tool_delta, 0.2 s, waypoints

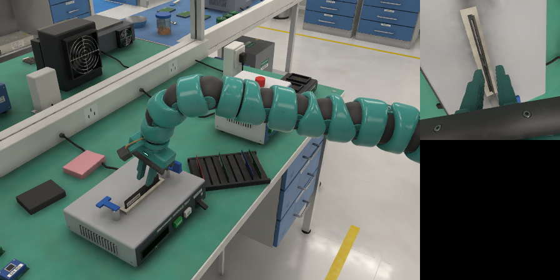R -160 660 832, -25 95 16, -81 -30 51, 18. Camera 797, 0 55 84, 100 -1 0

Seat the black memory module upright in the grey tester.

R500500497500500500500
